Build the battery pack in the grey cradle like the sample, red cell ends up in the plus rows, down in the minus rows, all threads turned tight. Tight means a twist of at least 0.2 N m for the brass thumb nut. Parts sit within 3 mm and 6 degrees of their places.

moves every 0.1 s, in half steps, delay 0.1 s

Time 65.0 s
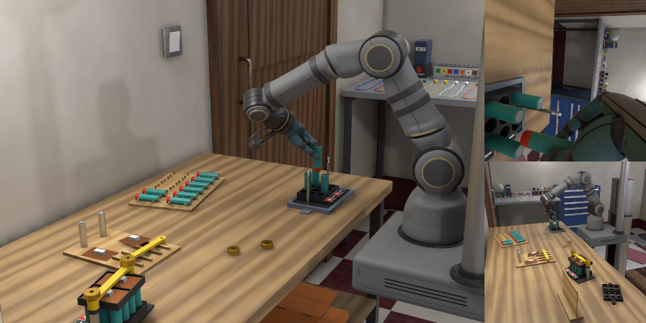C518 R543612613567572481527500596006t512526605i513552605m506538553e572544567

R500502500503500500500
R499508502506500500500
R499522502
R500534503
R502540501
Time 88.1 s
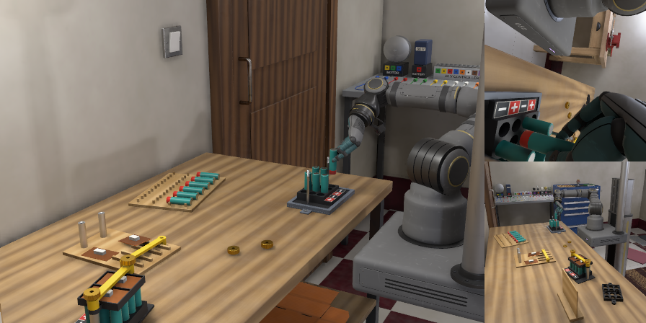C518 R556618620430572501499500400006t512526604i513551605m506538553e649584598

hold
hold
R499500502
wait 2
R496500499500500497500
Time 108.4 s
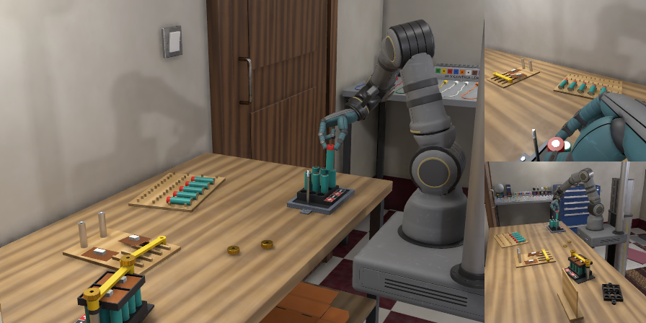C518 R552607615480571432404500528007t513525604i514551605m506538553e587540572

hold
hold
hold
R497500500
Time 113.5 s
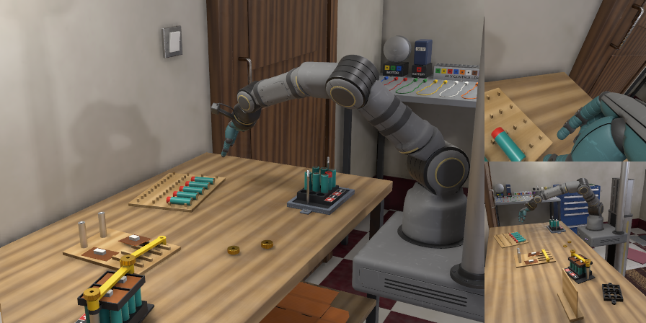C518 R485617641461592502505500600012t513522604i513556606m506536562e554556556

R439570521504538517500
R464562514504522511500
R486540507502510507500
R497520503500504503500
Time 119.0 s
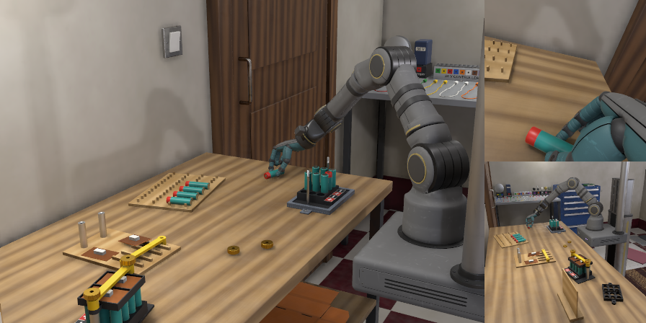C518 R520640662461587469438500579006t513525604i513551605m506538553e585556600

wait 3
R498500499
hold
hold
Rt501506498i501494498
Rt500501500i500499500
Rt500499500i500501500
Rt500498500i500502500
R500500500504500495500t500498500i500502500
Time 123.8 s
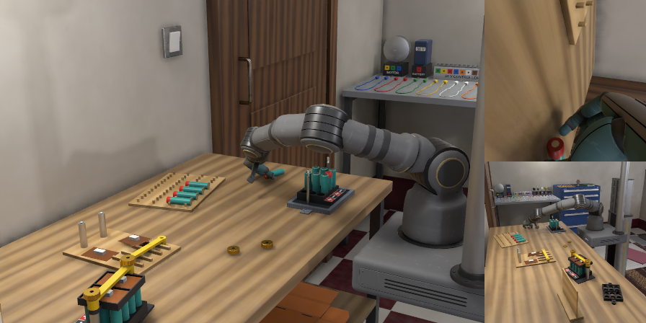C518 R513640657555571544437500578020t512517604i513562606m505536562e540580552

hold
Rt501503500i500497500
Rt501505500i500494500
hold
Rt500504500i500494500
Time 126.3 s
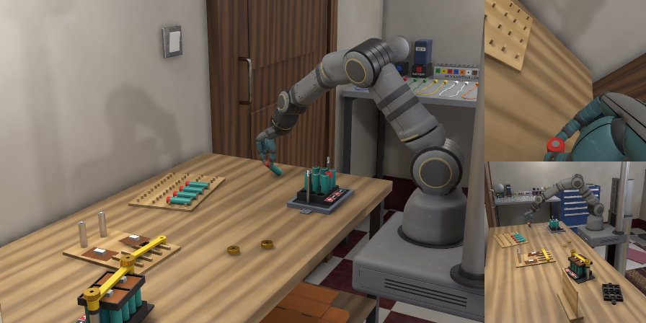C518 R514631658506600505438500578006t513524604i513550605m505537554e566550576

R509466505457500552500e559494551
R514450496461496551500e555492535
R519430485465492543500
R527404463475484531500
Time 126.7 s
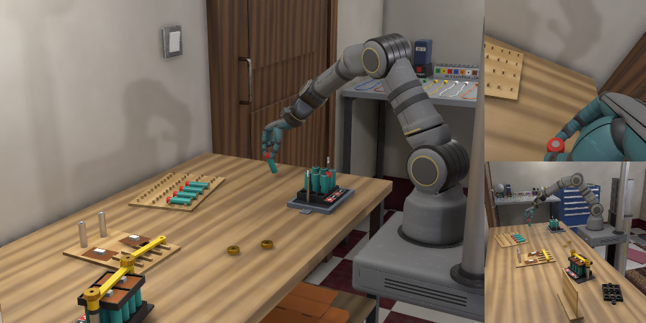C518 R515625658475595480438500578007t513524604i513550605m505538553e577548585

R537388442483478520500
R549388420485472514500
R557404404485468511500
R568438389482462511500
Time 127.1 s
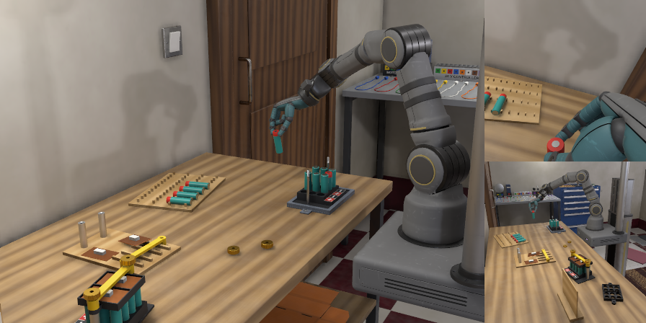C518 R521604646464586463427499569007t513524604i513550605m505538553e586543580

R574468379481458510500
R577500373479456511500
R575520372478456510500
R570534378479458508500
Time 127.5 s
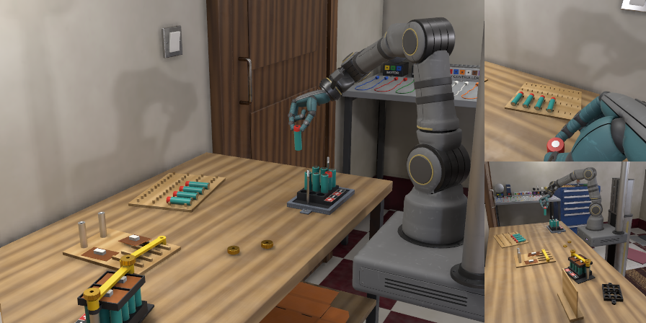C518 R533598628468580449415499552007t513524604i513550605m505538553e595538570

R562538392480462504500
R544542422485472502500
R528544453489482501500
R513534479
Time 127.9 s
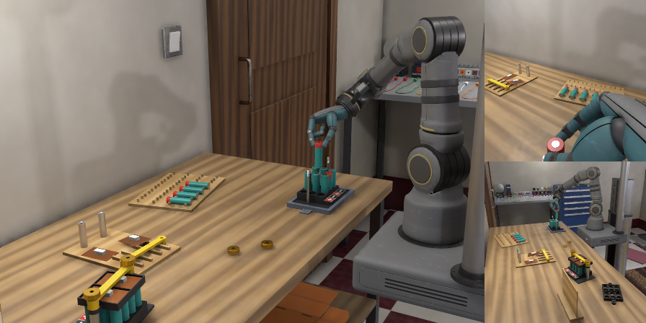C518 R544604607478572434405499531007t513524604i513550605m505538553e599537565

hold
hold
hold
hold
hold
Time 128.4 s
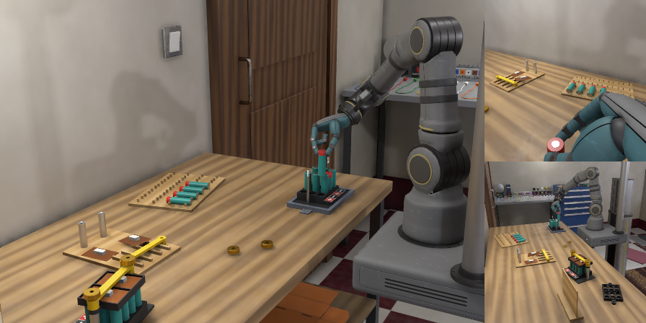C518 R546608605480571432404500529007t513524604i513550605m505538553e598537567

hold
hold
R497500500
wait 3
R500502503
R499508504
R499520504
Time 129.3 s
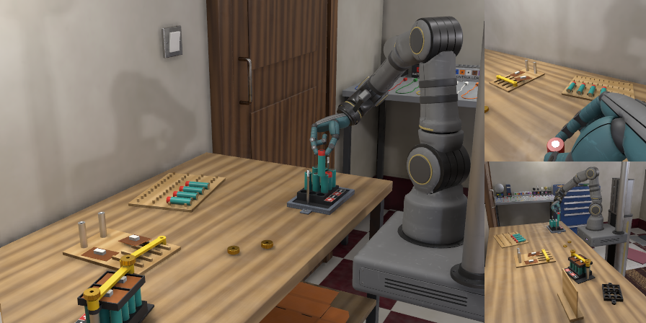C518 R545608605480571432404500529007t513524604i513550605m505538553e598537567

R497534503
R499538502
R500536500
R500532500
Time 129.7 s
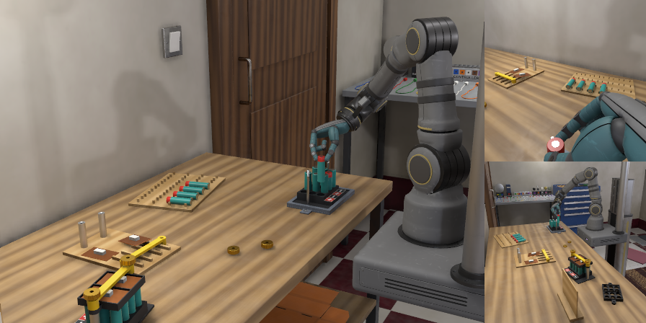C518 R545612606480571432404500529007t513524604i513550605m505538553e596538569

R500532500
R499526502
R499522502
R499518502
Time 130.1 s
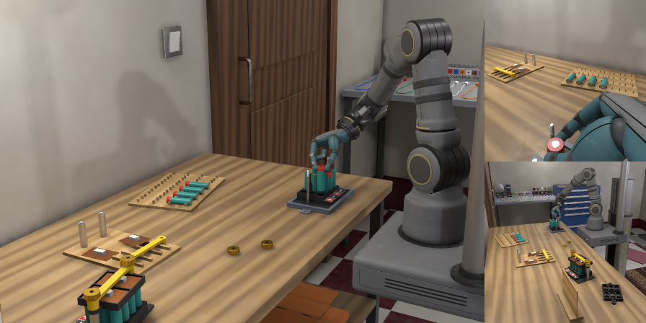C518 R545618606480570432404500529007t513524604i513550605m505538553e595539572

R499518502
R500518500
R502518501
R502520501
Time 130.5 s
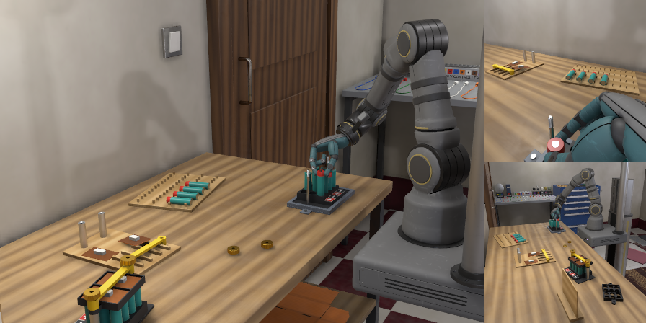C518 R545621606480570432404500529007t513524604i513550605m505538553e594539575

R499518502
R499512502
hold
hold
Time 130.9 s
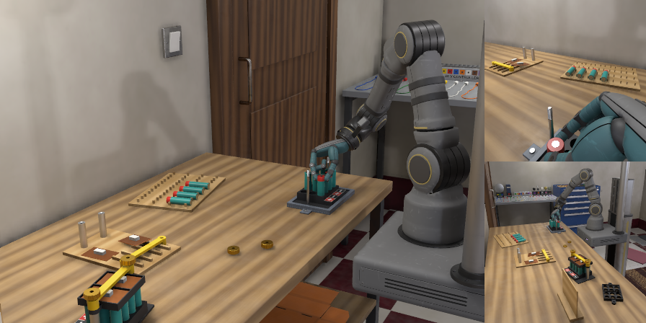C518 R545624606480571432404500529007t513524604i513550605m505538553e593540577

hold
Rt501509498i501492498
Rt500503499i500497499
Rt500499500i500501500
R499498502t500498500
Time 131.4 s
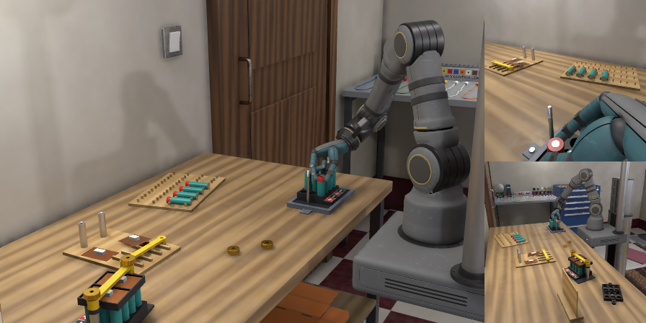C518 R545625606480571432404500529007t513524604i513551606m505538553e592540577

R499484507t500498500i500502500
R497468513504502498500t500498500i500502500
R480460520515514495500t500497500i499503500
R459462520529526488500t500499500i499504500m500500502
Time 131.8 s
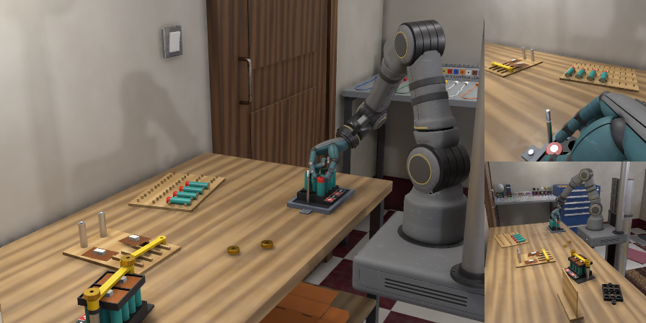C518 R545623607479571432404500529011t513522604i513552606m505538553e593540576

R438468520537538482500t500501500m500498504
R428470522541544477500i500502500m500499506
R419474525540548476500m500500503
R415478527537550476500m500500502
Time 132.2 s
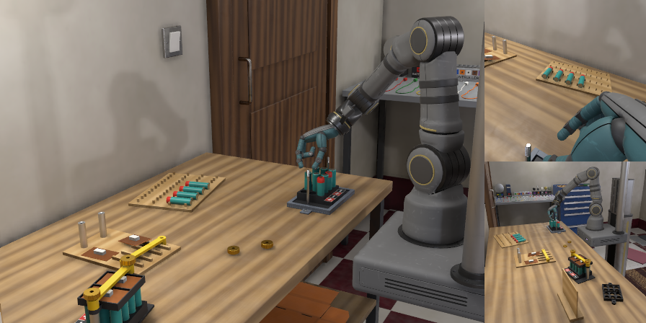C518 R536617611476584452412502547012t513521604i512556606m505536557e599537563

R415484527533550478500m500500502
R418488527526548480500m500500502
R419492525520546483500m500500502
R419496525513546488500m500500502
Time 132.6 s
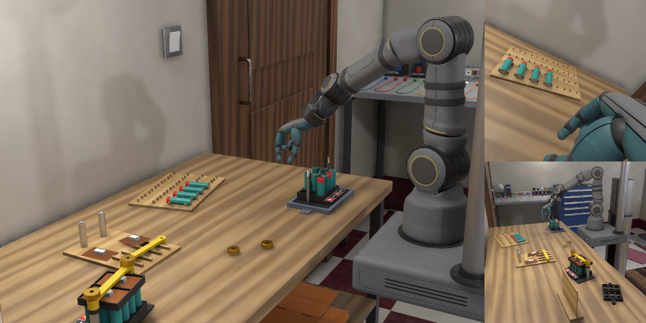C518 R522615616479595476429502571012t513522604i513557606m505536559e600537558

R419498525511546491500
R413498530507550492500m500500502
R403498535505558494500
R394500542504566498500
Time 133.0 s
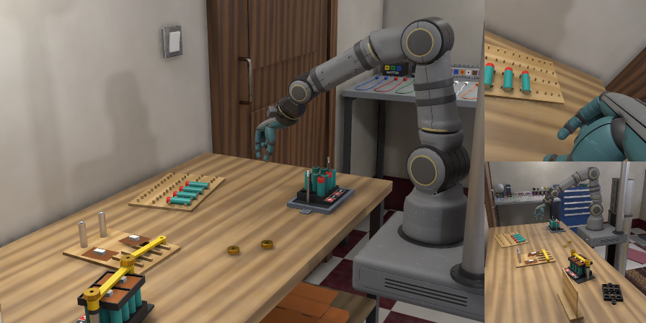C518 R508614620482598488451502587012t513522604i513557606m505536561e592538565

R390504544505570504500
R390516544502570507500
R388532543501570508500
R393548540502566507500
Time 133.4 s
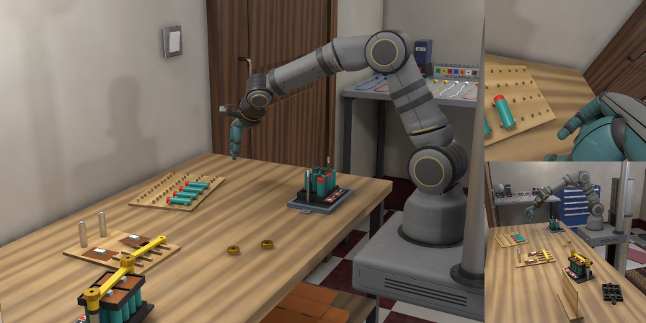C518 R489615628478598497488500599012t513522604i513557606m505536562e573545574

R400560538503560505500
R424562529502548504500
R452562519500532503500
R478546510502518501500
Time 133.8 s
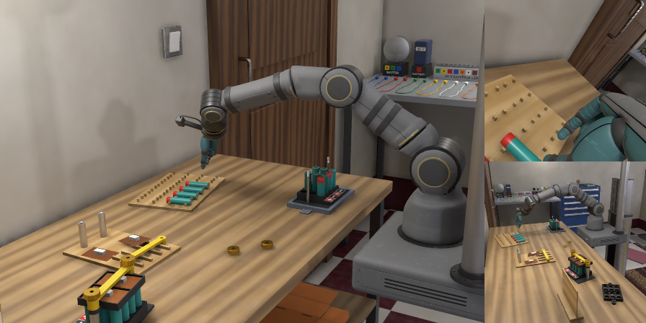C518 R471624634476597506525500597012t513522604i513557606m505536562e551566579

R492526503502506501500
hold
hold
hold
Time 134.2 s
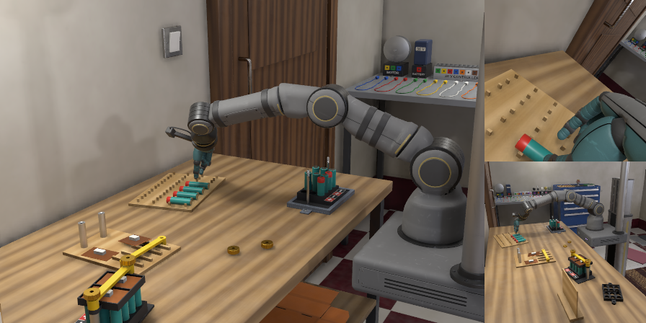C518 R468630635476597508532500595012t513522604i513557606m505536562e546574579

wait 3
R502498501
hold
hold
R499518502
R496534502
R495544503
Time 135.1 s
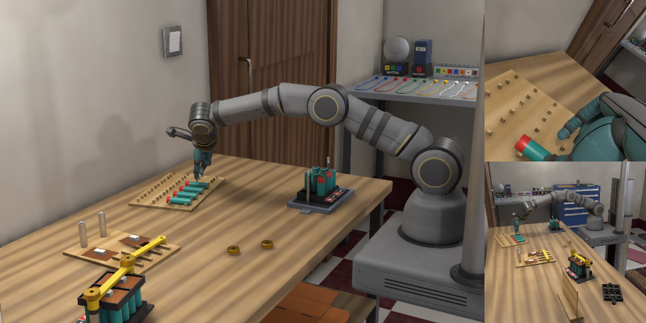C518 R468630635475597508532500595012t513522604i513557606m505536562e547574579

R495538503
R499524502500498500500
hold
hold
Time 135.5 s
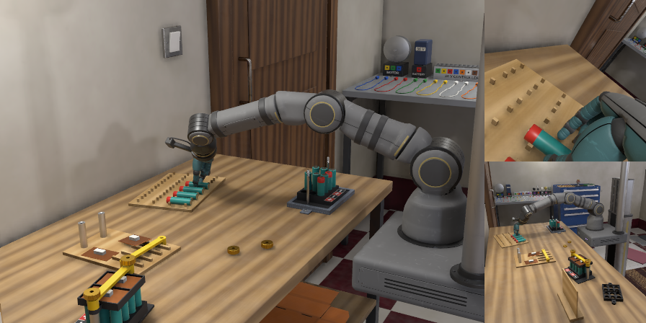C518 R467637636476597508532500595012t513522604i513557606m505536562e545577580

hold
Rt500503500i500495499
Rt500505500i501493500
hold
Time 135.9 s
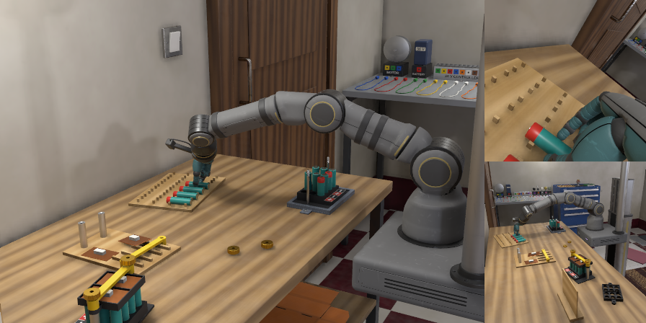C518 R467638636476597508531500595011t513522604i513556606m505536562e545577580

Rt500499500i501495500
Rt500503499i500496498
Rt501508498i501493497m500500498
Rt501513496i501490496m500500497
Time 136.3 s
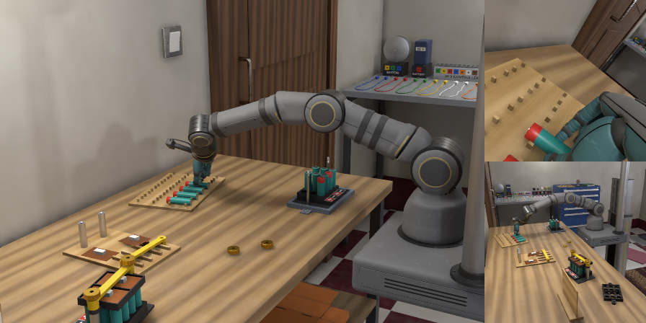C518 R467637636476597508531500595008t513523605i513551606m505536562e545577580

hold
R502496501t501512497m500500497
R506478502t501511497m500500497
R516458503500498500500
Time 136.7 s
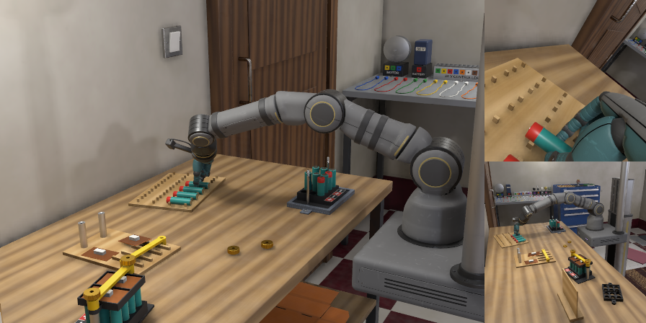C518 R467637636476597508531500595006t513525604i513551605m505536559e545577580

R550446507500492500500e550420504
R588446508500486500500m500500497
R624456510500480500500
R641470509500478500500
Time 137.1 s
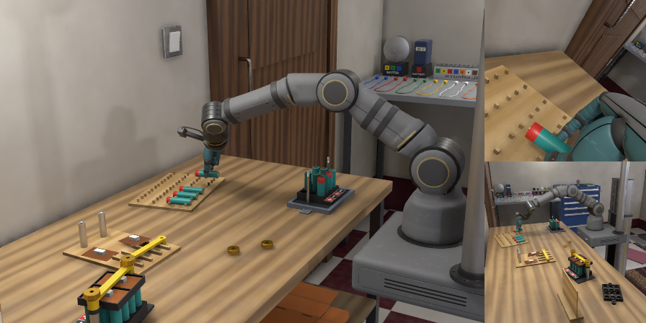C518 R476629637475597507526499597006t513525604i513551605m505536556e552565580

R650492511498478499500m500501498
R650508511498478499500
R640528511498478499500
R624544507498480499500
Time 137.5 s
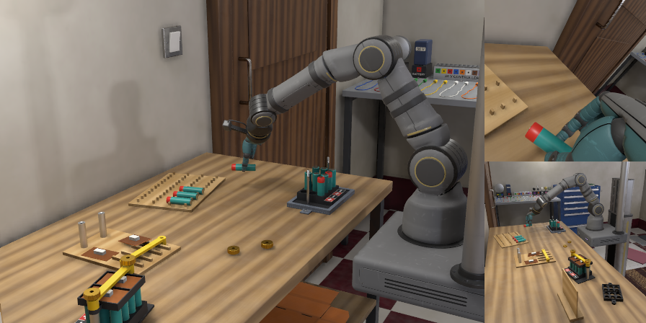C518 R502627639474596504512499599006t513525604i513551605m505537554e571547576

R591552505497486497500
R558552503498492499500
R527546502498496499500
R513538501
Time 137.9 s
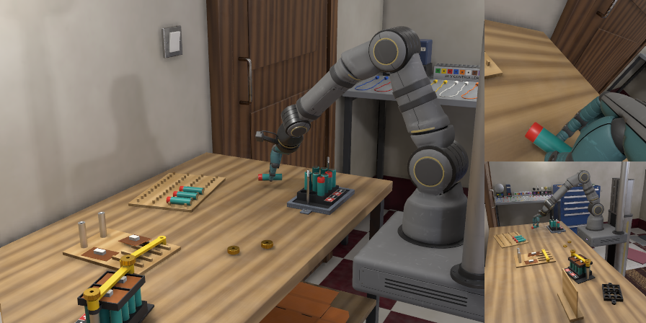C518 R516634639474596501504500600006t513525604i513551605m505537553e579543574

R504524501
hold
hold
hold
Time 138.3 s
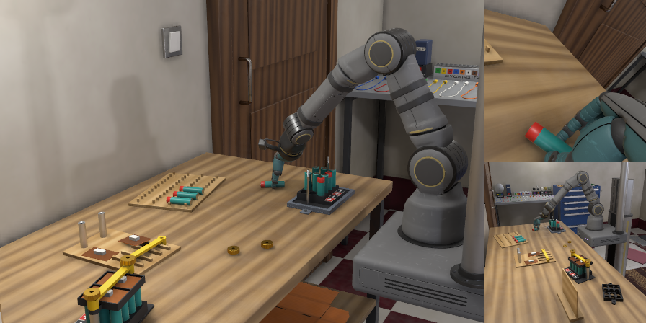C518 R518640639474597501503500600006t513525604i513551605m505537553e577544575

Rt501508498i501493498
Rt500503499i500498499
Rt500499500i500501500
R499500502501500498500t500499500i500501500
R499498502500500494500t500498500i500502500
R497498503501500487500t500498500i500502500
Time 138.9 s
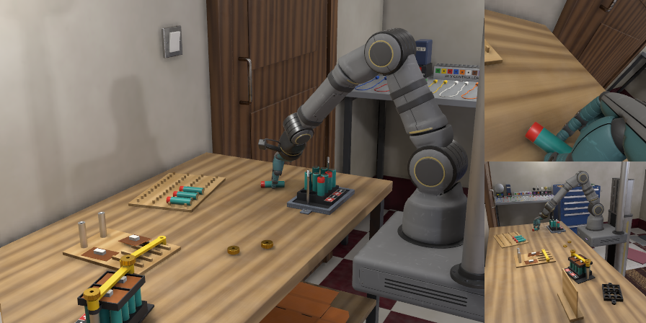C518 R518640639474597501503500600009t513523604i513552605m505537553e577544575

R496498502500500479500t500494500i500507500m500500501
R494498500500500473500t500493500i500508500m500499504
R496498499499500467500t500495500i500507500m500500505
R496496499498500466500m500500505
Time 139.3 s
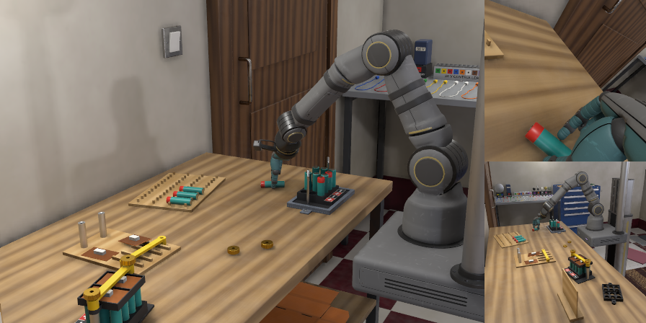C518 R517639640485599501503499600016t512519604i513558605m505537555e576545576

R494496500498500463500m500500505
R494496500498500463500
R494498500499500465500m500500503
R494500500499500465500
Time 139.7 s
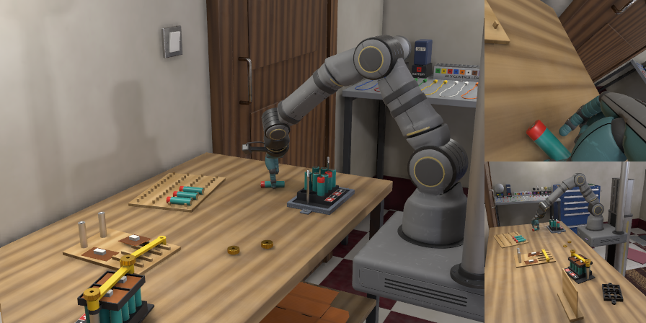C518 R517639640506600500503500600020t512516604i513562605m505537561e571548578

R492500501499500465500
R489500501499500465500
R483502501499500465500
R482504503499500465500
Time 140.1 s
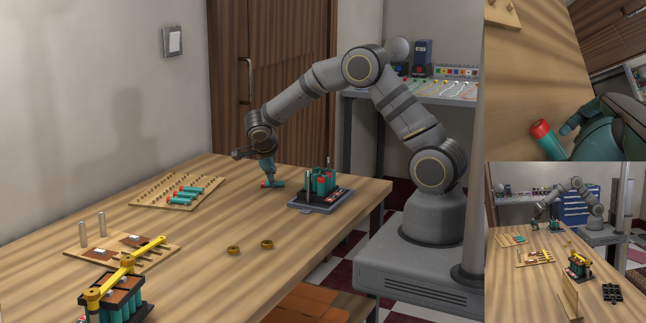C518 R517639639527596499503500600020t512516604i513562605m505537562e565553580

R479506503499500465500
R479504503499500465500
R479506503499500465500
R479506503499500465500
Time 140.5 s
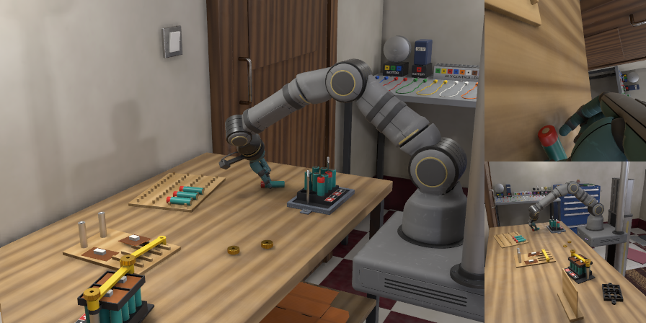C518 R514639640547588499503500600020t512516604i513562605m505537562e556562582

R480506501499498467500
R483504501499498470500
R486504501498498475500
R489504501500500482500
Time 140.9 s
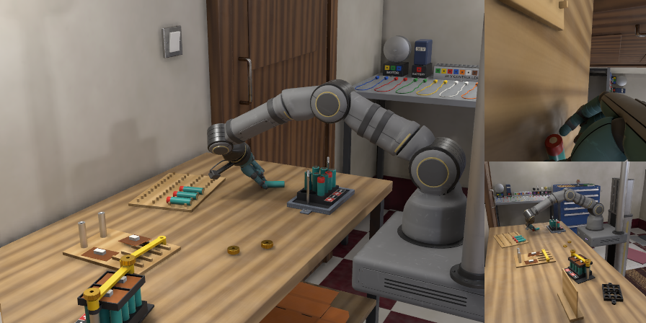C518 R511640640564577498503500600020t512516604i513562605m505537562e549573583

R494502500501500487500
hold
hold
hold
